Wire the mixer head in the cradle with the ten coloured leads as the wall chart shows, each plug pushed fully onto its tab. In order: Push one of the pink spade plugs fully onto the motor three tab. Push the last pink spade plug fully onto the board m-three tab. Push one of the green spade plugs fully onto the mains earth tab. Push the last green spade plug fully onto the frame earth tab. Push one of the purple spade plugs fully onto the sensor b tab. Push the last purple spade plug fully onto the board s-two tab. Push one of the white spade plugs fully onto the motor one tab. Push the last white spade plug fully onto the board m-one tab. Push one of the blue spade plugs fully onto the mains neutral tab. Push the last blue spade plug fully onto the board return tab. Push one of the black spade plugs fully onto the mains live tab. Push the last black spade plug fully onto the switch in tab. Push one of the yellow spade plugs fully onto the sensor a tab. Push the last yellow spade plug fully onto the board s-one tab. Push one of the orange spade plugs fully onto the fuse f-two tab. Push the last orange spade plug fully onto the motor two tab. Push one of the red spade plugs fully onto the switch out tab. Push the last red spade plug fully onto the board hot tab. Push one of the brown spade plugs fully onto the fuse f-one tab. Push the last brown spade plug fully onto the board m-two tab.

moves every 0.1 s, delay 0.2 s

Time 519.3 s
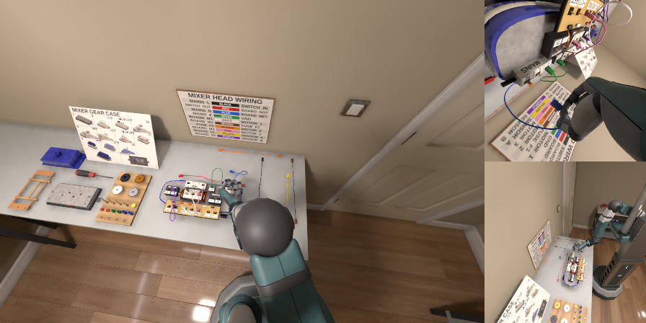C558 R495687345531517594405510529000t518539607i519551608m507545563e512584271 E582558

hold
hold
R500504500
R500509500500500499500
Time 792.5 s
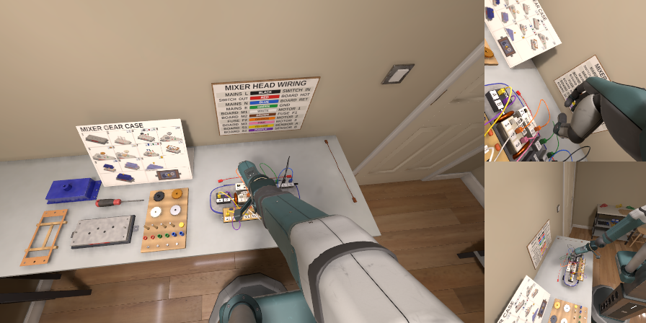C558 R509649327511596526459480589008t518530607i518564608m506543575e531537233 E582558

B560504559
B554503554
B547503546
R499500500 B539502538
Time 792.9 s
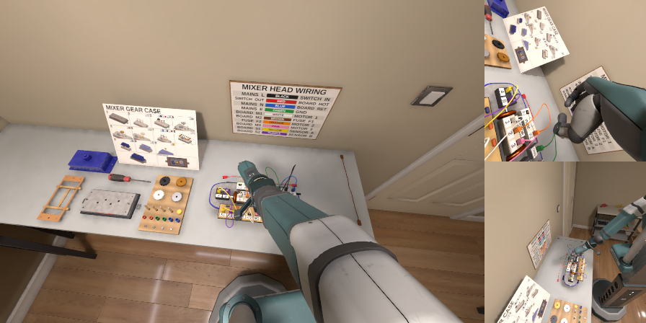C558 R509649327510596526459480589008t518530607i518564608m506543575e531537233 E582558

R500500500 B530502529
B520501520
B511501510
R500500500
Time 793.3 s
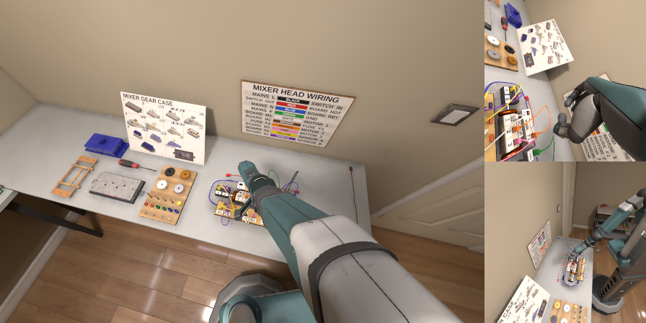C558 R509649327510596526459480589008t518530607i518564608m506543575e531537233 E582558

hold
hold
hold
hold
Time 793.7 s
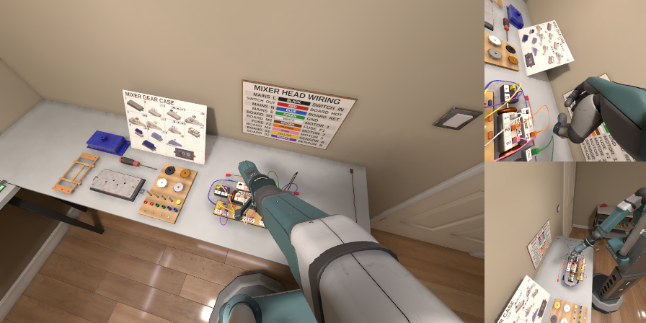C558 R510650327511596526459480589008t518530607i518564608m506543575e531537233 E582558

hold
hold
hold
hold
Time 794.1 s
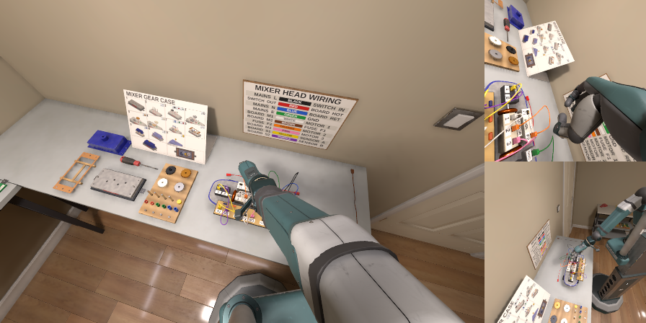C558 R510650327511596526459480589008t518530607i518564608m506543575e531537233 E582558

R499501504497497496500t500504500i501496500 B500500500
R499502508493494492500t500507497i501494497m500500499
R498503513489490487500t500504500i500496500m499500500
R497504517485485484500t501508496i501493496m500500499
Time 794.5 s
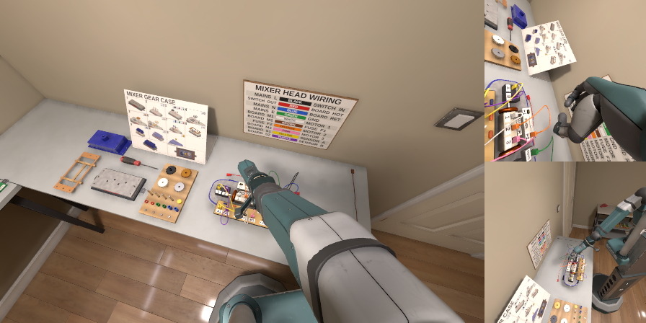C558 R510650328514596524456484588006t518532607i518562608m506543574e531538234 E582558

R497505520483482483500t500499501i500500502m500500501
R497506521482480483500t501504497i501494497m500500499
R497506521481479484500t499496502i499502502m500500501
R498506520480478486500i499502502
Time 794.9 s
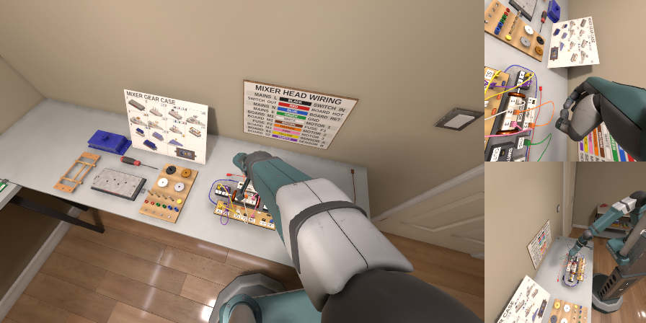C558 R509652336535593506435520573000t518537605i519557606m506543574e528545245 E582558

R498507520480477487500
R498508521480477489500i500502501
R498510522481479492500i500501500
R498513522484482494500
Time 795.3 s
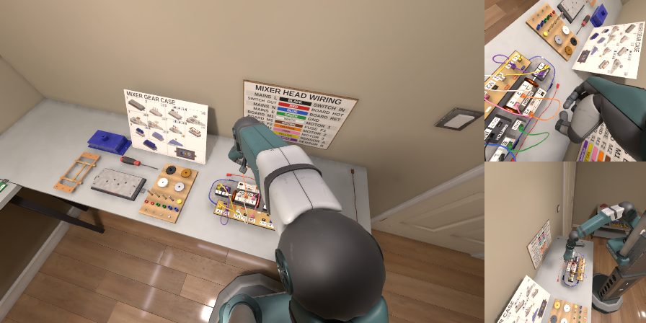C558 R509654344551586495423548543001t517535606i518558608m506543575e525556257 E582558

R499517521488486496500
R500518520491490498500
R500516516
R500512510499499500500
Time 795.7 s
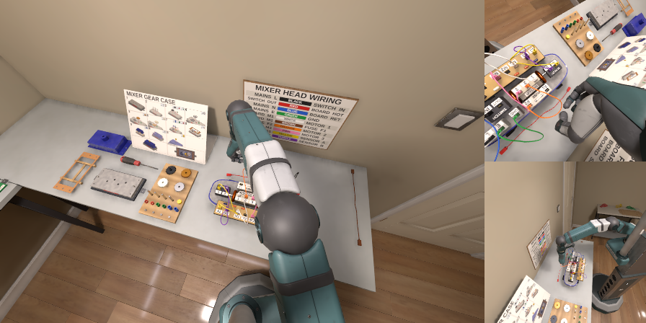C558 R509661352560580491421560511002t517534606i518559608m506543575e521579272 E582558

R500505505
hold
hold
hold
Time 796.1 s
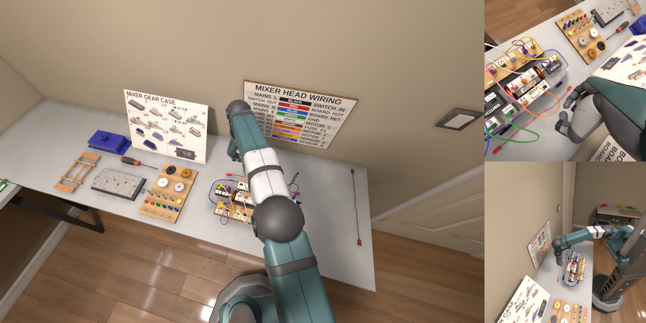C558 R509665356560579490421561508002t517534606i518559608m506543575e520596277 E582558

hold
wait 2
R499499499
hold
hold
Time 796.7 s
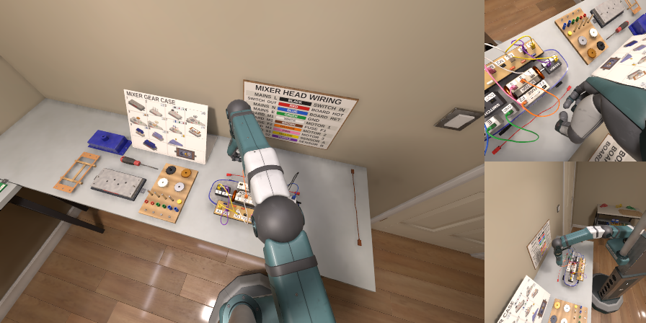C558 R509665356560579490421561508002t517534606i518559608m506543575e520595277 E582558

hold
Rt501500500i500501500
Rt512506502i499507503m500500502
Rt534521500i498537511m498512532
Rt544537489i502566502m496556551
Rt535549475i505570487m498600529
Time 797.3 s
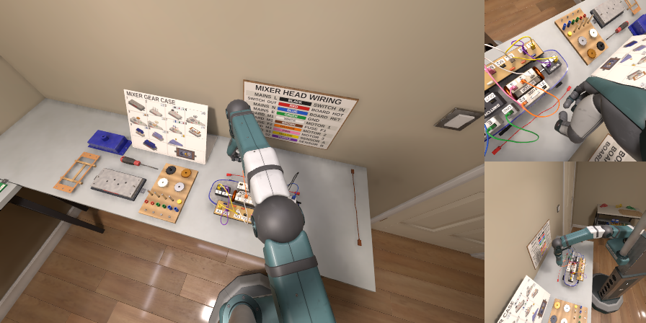C558 R509665356560579490421561508002t520535607i518561609m506543575e520595277 E582558

Rt510551467i509544482m500598495
Rt494537474i507517488
Rt487521486i505508493m501511492
Rt490506498i503501500m500491507
